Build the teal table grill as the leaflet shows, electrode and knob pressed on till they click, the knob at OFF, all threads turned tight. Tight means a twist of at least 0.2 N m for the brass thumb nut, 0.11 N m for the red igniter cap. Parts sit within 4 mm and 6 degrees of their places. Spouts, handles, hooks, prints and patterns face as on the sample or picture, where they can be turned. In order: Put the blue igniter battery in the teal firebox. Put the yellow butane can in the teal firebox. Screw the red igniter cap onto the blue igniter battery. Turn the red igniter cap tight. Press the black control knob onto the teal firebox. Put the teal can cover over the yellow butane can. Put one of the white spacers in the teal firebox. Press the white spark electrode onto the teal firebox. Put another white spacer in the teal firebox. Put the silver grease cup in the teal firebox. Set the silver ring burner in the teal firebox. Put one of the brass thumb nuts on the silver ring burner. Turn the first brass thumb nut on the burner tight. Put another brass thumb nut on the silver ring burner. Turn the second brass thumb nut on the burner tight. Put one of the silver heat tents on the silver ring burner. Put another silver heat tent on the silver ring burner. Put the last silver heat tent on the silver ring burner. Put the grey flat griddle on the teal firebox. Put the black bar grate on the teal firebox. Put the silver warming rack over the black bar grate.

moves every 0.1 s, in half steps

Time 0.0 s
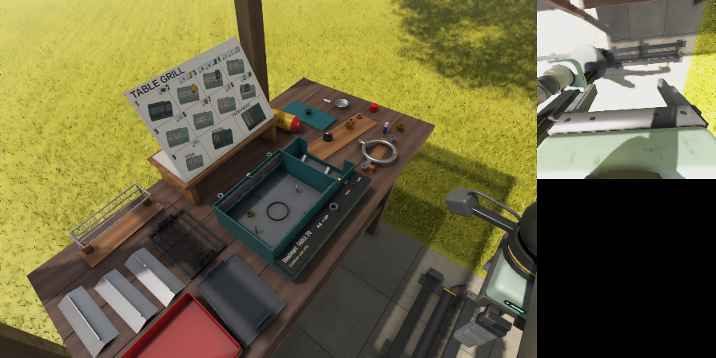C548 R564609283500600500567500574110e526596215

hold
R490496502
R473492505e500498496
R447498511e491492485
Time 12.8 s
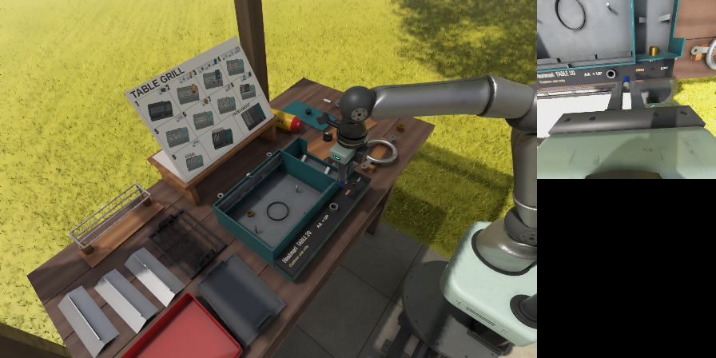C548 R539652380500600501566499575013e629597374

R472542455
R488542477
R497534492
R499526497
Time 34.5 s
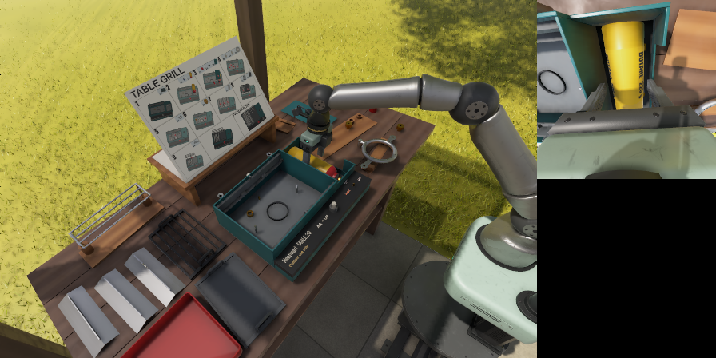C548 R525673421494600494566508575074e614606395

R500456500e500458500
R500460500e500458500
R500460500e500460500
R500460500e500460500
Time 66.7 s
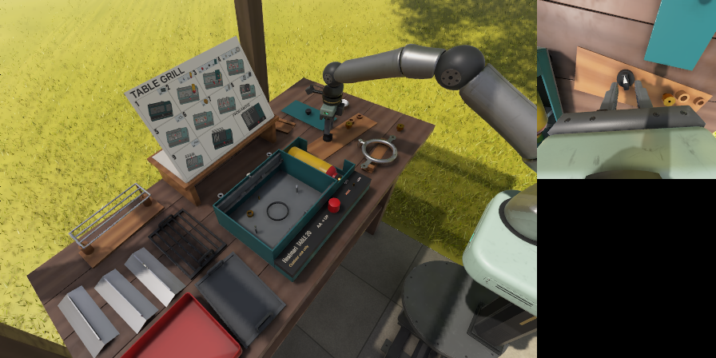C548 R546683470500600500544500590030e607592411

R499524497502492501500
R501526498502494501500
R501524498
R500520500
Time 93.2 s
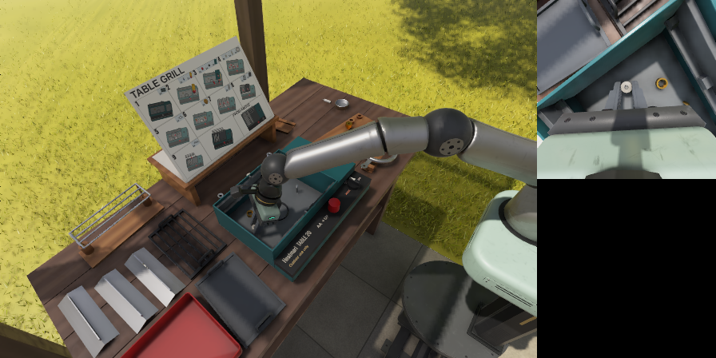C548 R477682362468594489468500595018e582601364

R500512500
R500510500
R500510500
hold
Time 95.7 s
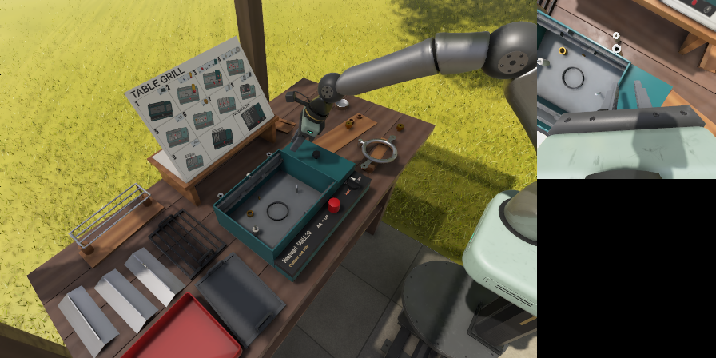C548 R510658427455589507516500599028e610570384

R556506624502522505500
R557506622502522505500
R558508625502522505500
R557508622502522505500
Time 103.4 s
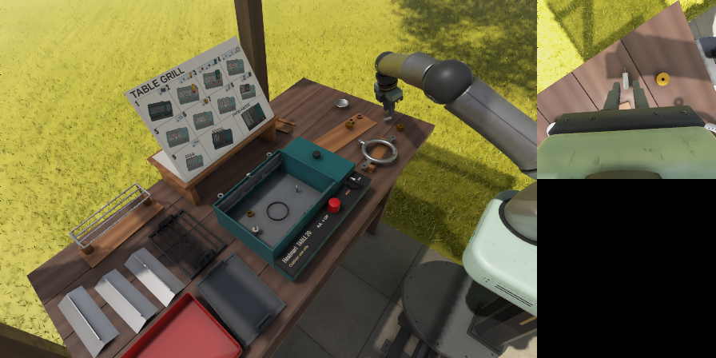C548 R611681494523597509538499408022e601593404

R501462503470502572500e611432570
R510472507467500573500e612462577
R518484508467500573500e610490587
R520502509470500572508e603516588
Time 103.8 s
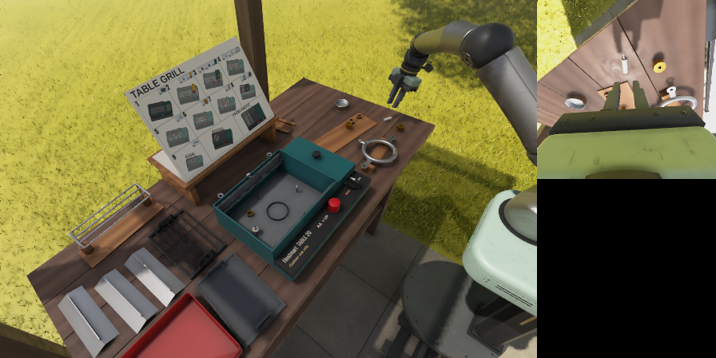C548 R613675495470595487538499407022e625584420

R511524505471500568500e590542587
R502536501474500558500e573556577
R496540498479500546500e552558561
R494538495488500532500
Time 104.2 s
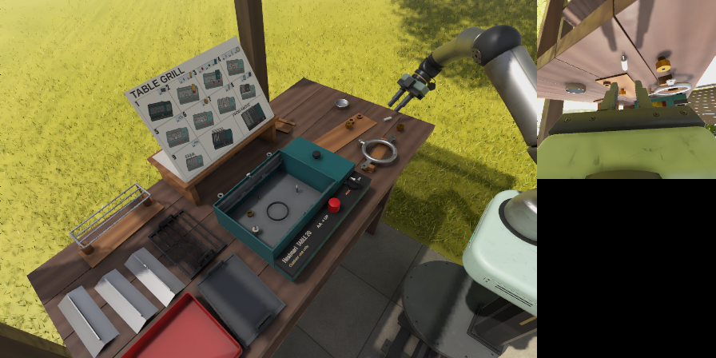C548 R614681496434569472538500408030e641594435

R494532495
R495520496
R496510498
R500504500
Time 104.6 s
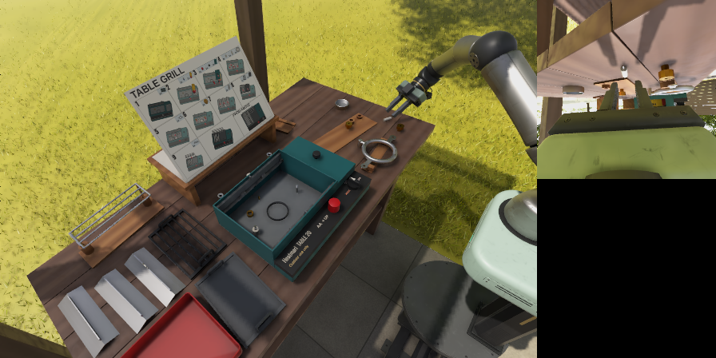C548 R613686495429565471538500408030e642597438

hold
hold
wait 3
R499514502497502501500
R498528504497504501500
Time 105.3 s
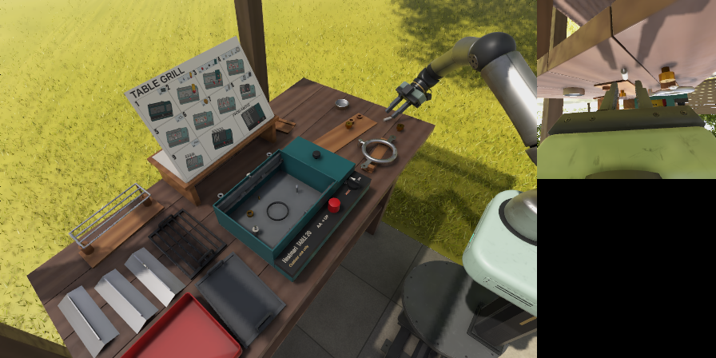C548 R613688495429564471537499407030e642598438

R499530502
R500522500
R500514500
hold
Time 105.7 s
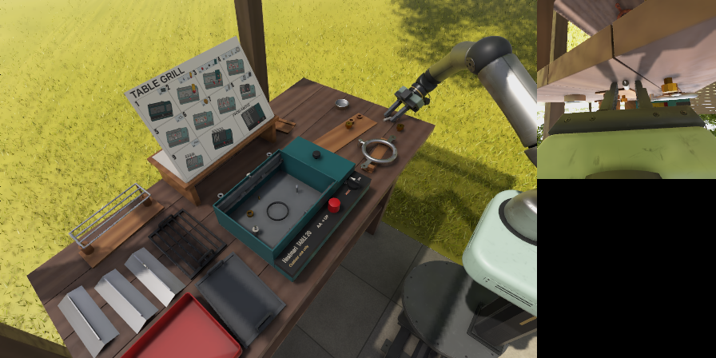C548 R613692495429564472536499407030e643601440

R500500500
R500500500500500500470
hold
hold
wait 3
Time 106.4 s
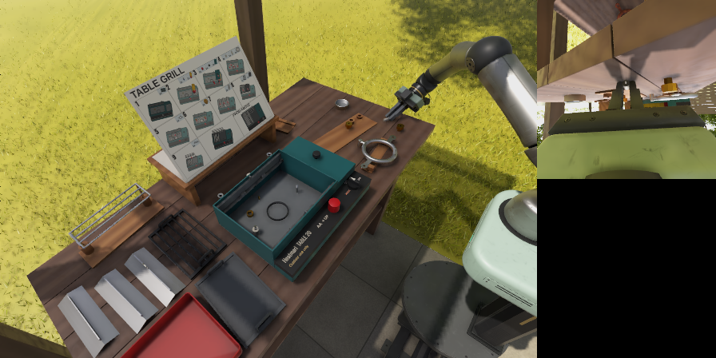C548 R613692495429564472536499407010e643601440

R500480500
R500460500500498500500
R498450495502488496500
R493450490504472491500
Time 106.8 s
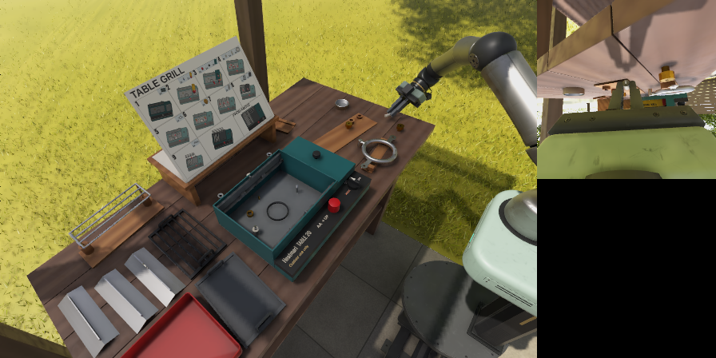C548 R612685495430565469540499408010e642597438

R488448479508450486500
R484450473513434482500
R479452469517426481500e451500478
R475454469521424483500e445496471
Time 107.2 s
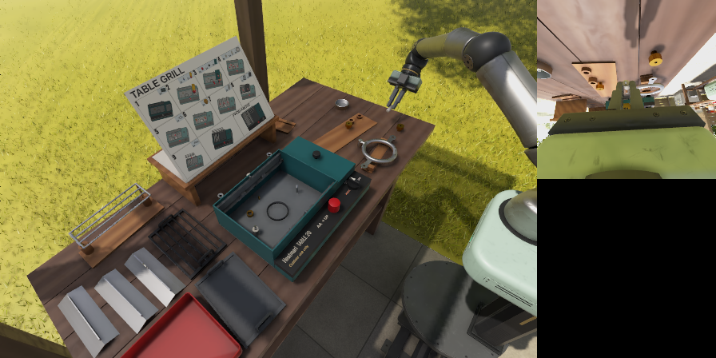C548 R609674490458576450576500435010e635596434

R472458470524424487500e448488465
R473458472524422491500e453480459
R471458472525422494500e454468451
R467462472528424497500e457458441
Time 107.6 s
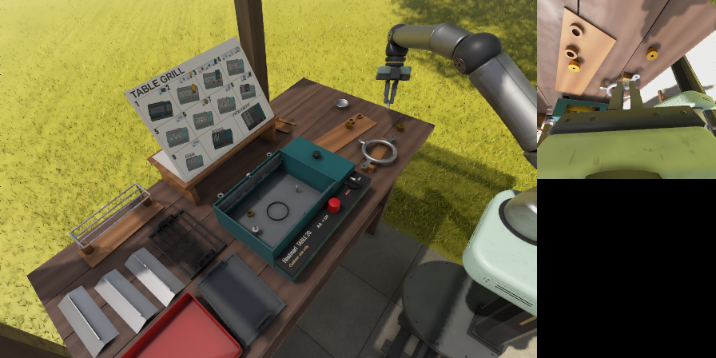C548 R603664484495588452599500489010e624592426

R462462472525424503500e464454433
R460460473526424505500
R457458474525424509500
R451456471523424513500
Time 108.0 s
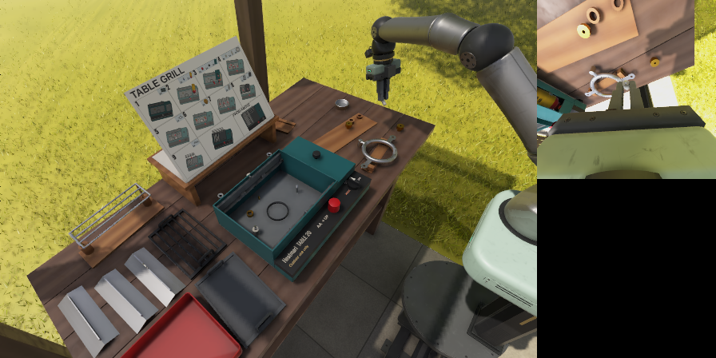C548 R594656478514596474589500545010e618580411

R446456469519426515500
R442456463517432516500
R444464464513446515500
R449474466508462512500
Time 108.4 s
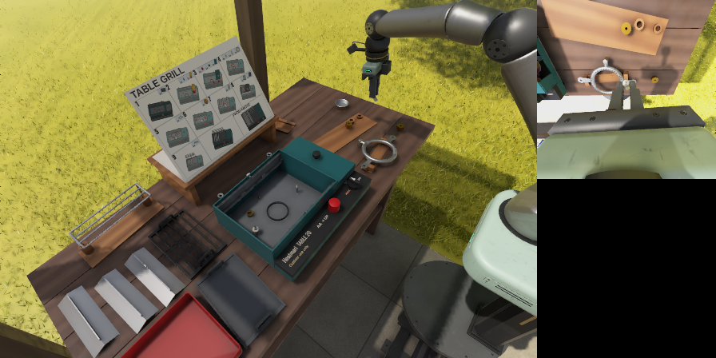C548 R581647470511599494556499583010e620569398

R462492476503480508500
R478506486
R490508493
hold
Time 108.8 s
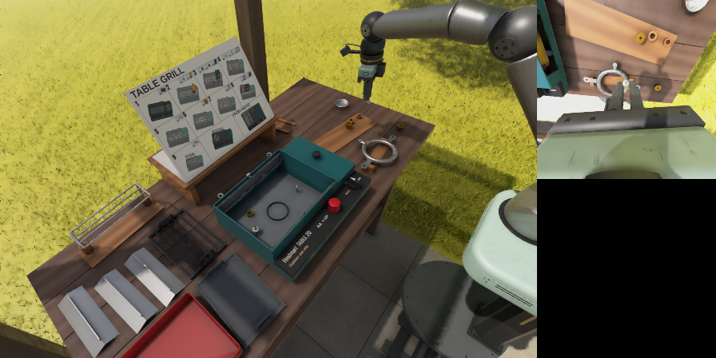C548 R576646467508600496548500588010e620568395

R500500500500500500500
hold
hold
B500506500
B500516500
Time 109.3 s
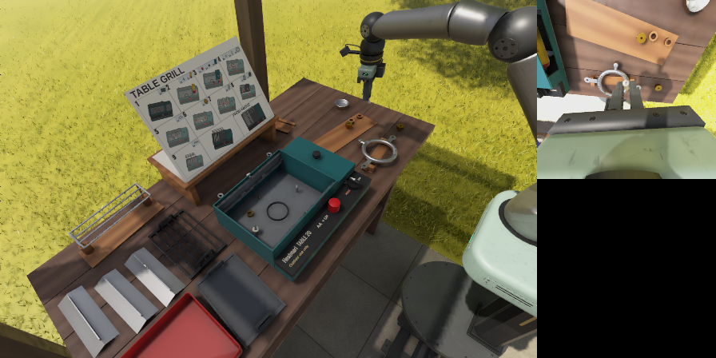C548 R575646466508600496548500588010e619568395

B500528500
B500539500
B500548500
B499555500
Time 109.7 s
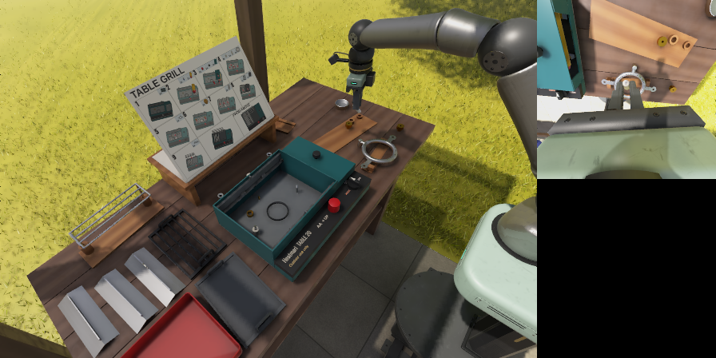C548 R562646452508600496548500588010e608568383

B499560500
B500563500
B500565500
B499565501
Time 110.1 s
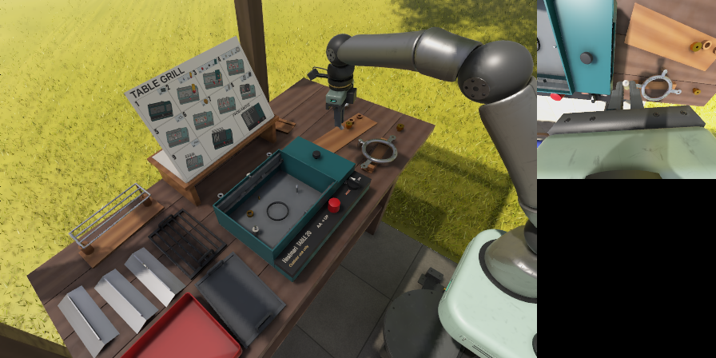C548 R544646431508600496548500588010e590568363

B499561501
B500556500
B500549500
B500541500
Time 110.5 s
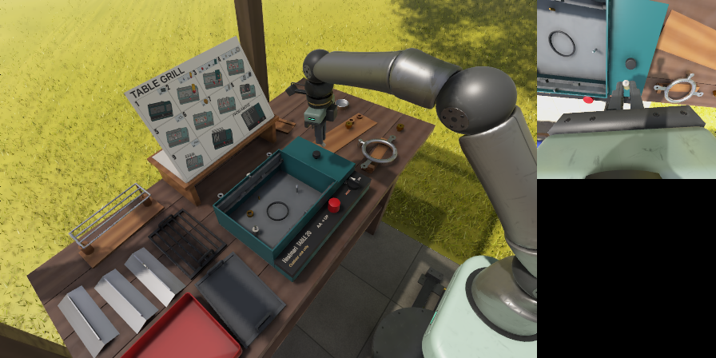C548 R528646413508600496548500588010e573568344

B500531500
B500521500
B500509500
hold
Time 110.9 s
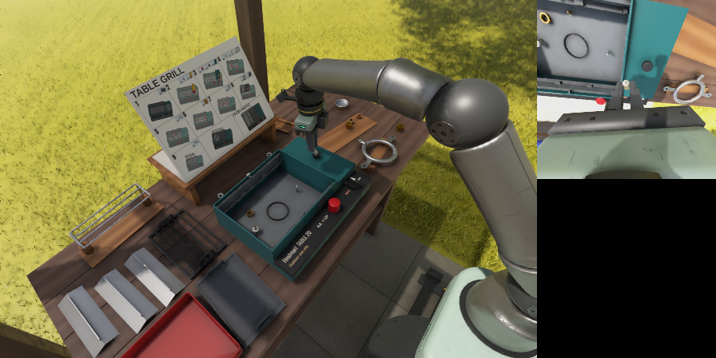C548 R522646407508600496548499588010e566568336

hold
hold
hold
hold
R484498491502496505500
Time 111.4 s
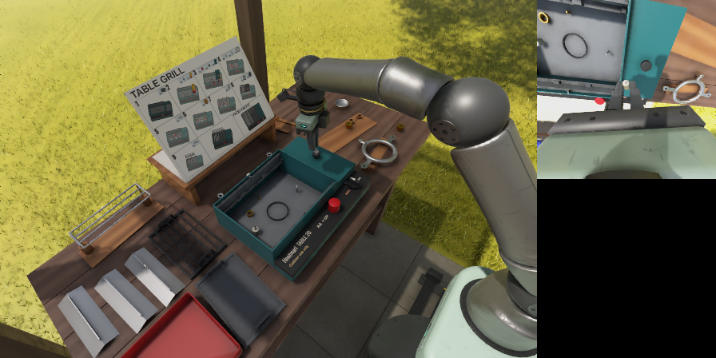C548 R523646408508600496548500588010e567568336

R463498479506490511500
R435514464511480525500
R411538453515470540500
R394552443516464551500
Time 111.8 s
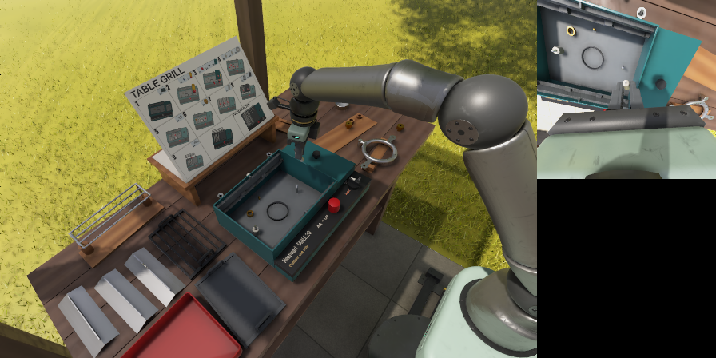C548 R509650401490599504535500594010e569564331

R387558435514460557500
R387562434509460557500
R393564436506464555500
R409562443501470547500
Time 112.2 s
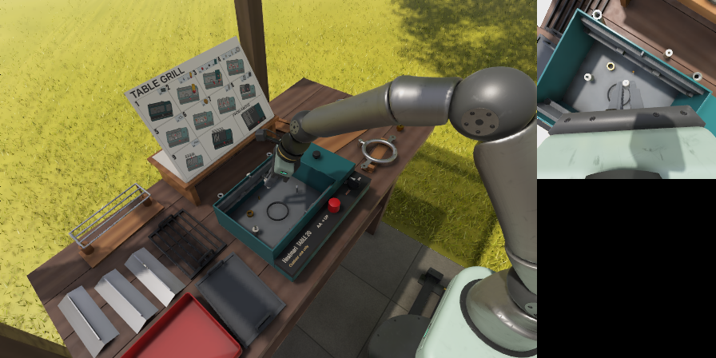C548 R485663387450587503506500600010e573564336

R425560453500476535500
R449552468499486522500
R472546480
R490536489
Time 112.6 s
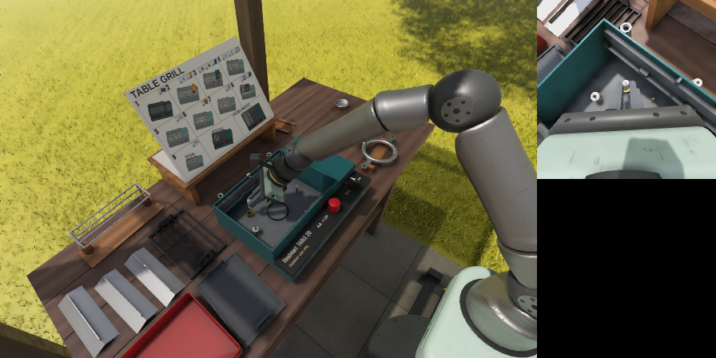C548 R473675380436577496495500600010e573573350

R495526496
R500514500
Re496502498
hold
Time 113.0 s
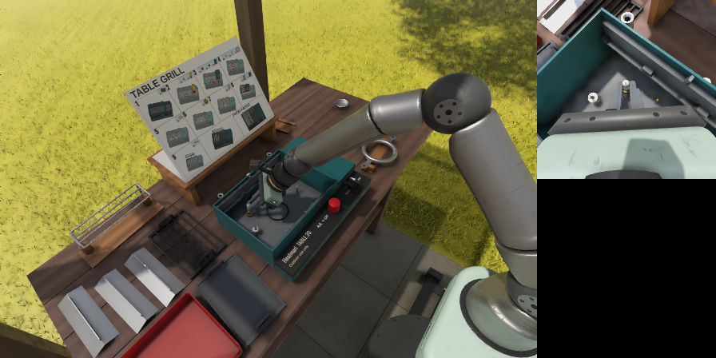C548 R472679379436577496495500600010e572575352

hold
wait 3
R500502500
R500506500
R501510498501500503500
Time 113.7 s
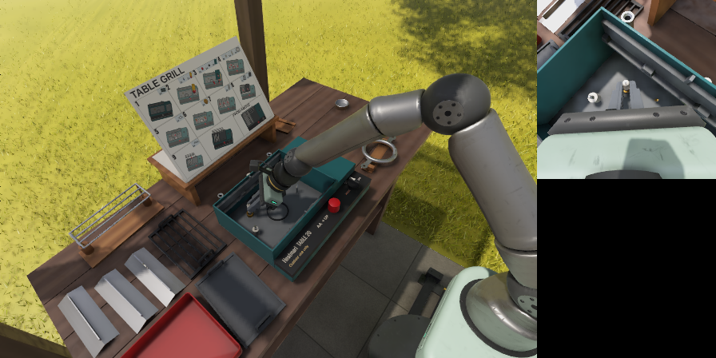C548 R472679379436577496495500600010e572575352

R501512498
R500512500
R498512499
R500512500
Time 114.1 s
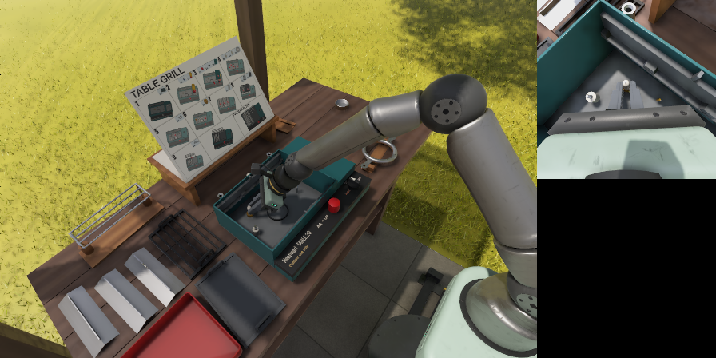C548 R472682379435576497495500600010e572577354

hold
R500502500
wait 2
R498506499
R497510501
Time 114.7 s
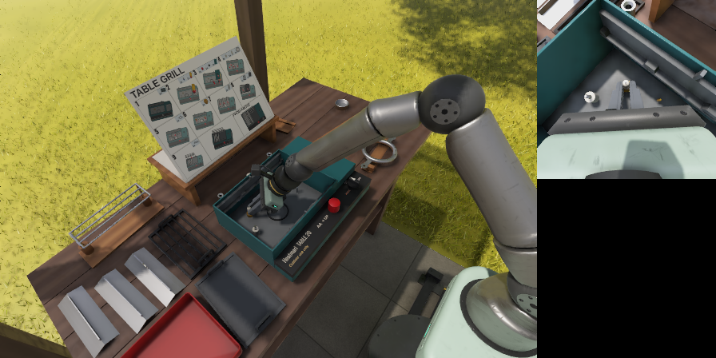C548 R472683379435576497495500600010e572578355

R497514501
R496518500
hold
hold
R500508500
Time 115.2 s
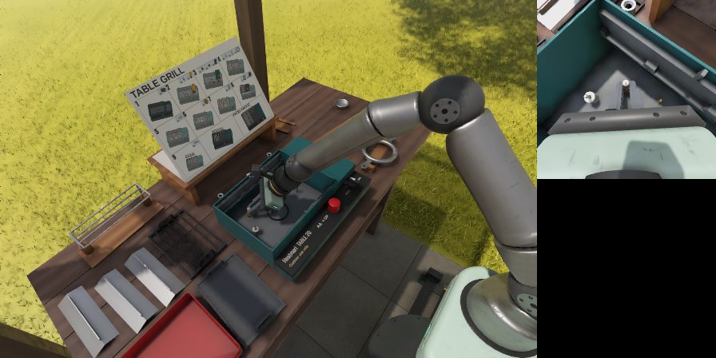C548 R472683379435576497495500600010e573578356

R502500501
hold
hold
hold
hold
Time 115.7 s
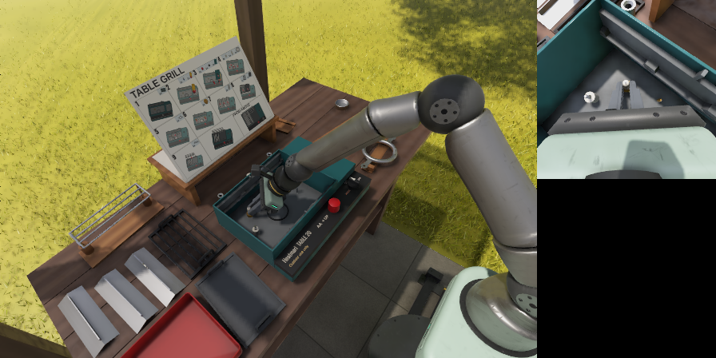C548 R472683379435576497495500600010e573578356

R502500501501500498512
hold
hold
hold
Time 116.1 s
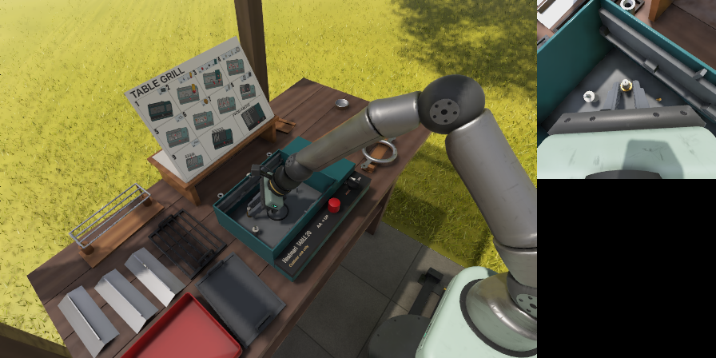C548 R472683379435576497495500600022e572578355

R504492500
R517478501
R527462503498502499500
R529450504500506496500
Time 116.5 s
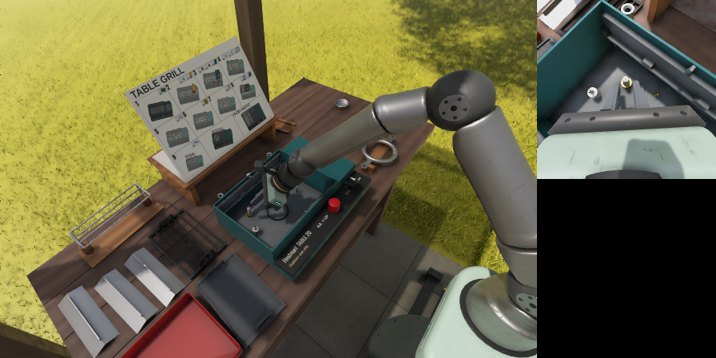C548 R476678379436576497495500600022e575574353

R521438516500514489500
R513424534500526480500
R501420562496538474500
R485432592494546469500
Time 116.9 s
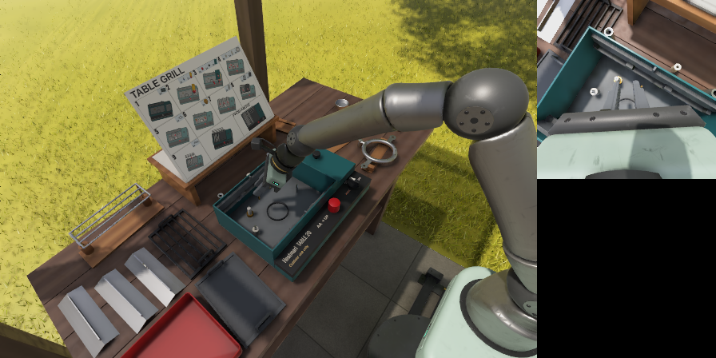C548 R479662387446584507514501599022e570565335

R475458609494546469516
R467484606494540471500
R467500597491536476500
R469522583491532481500
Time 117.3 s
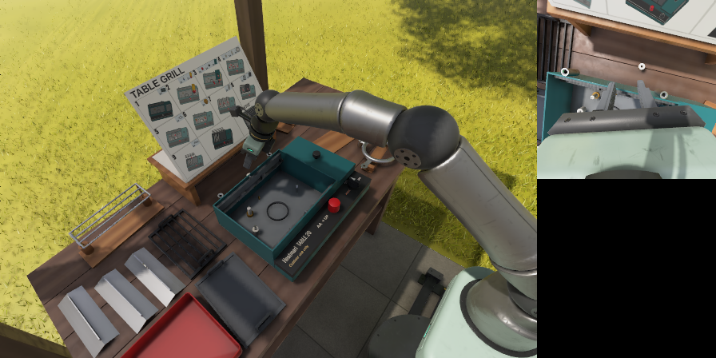C548 R473657410469594514544501590038e552582338

R475538570494528484500
R479552556495522487500
R487562538495516491500
R492566523495510496500
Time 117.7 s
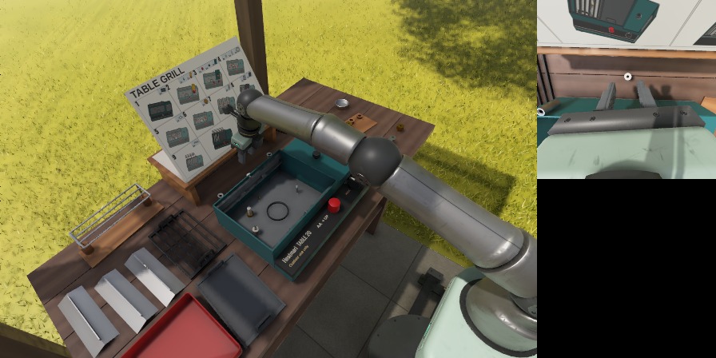C548 R469668422482597513559500581038e544607350

R496550509
R498534504500502500500
hold
hold
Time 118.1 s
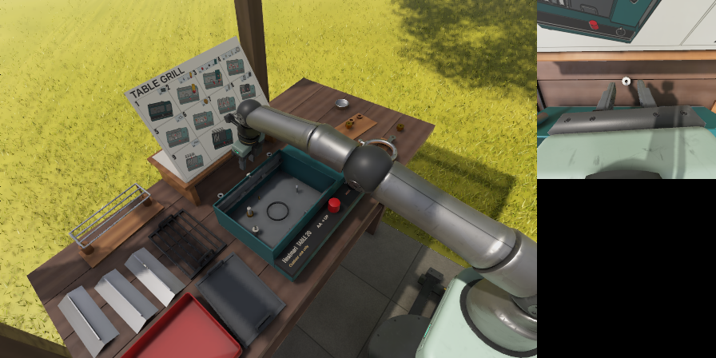C548 R469676423483598513561500580038e543613352

R500500500
R500500500
hold
hold
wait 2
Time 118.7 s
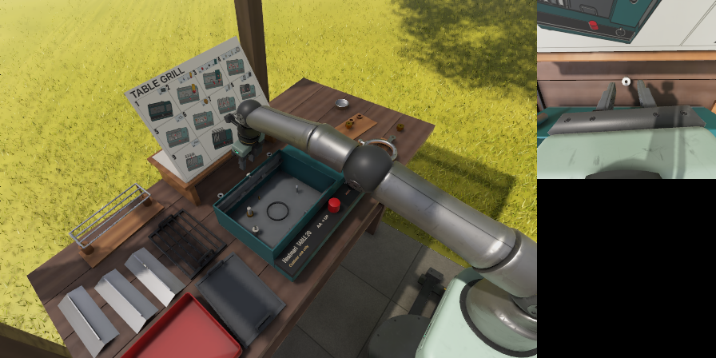C548 R469676423483598513561500580038e543612352

R501520498
R501542498498500499500
R502554496497498497500
R503556499
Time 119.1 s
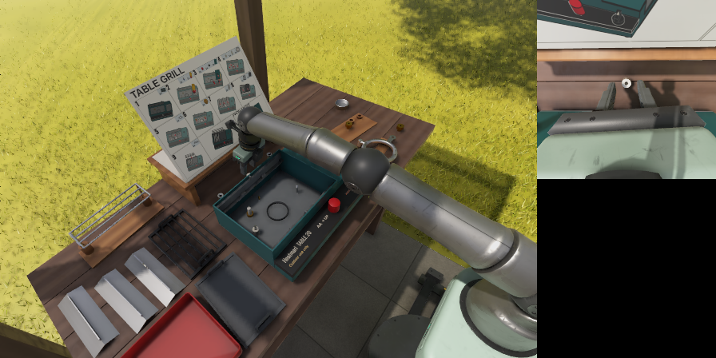C548 R469683423484598512560500580038e543615353

R501546498498500499500
R501532498
R500516500
hold
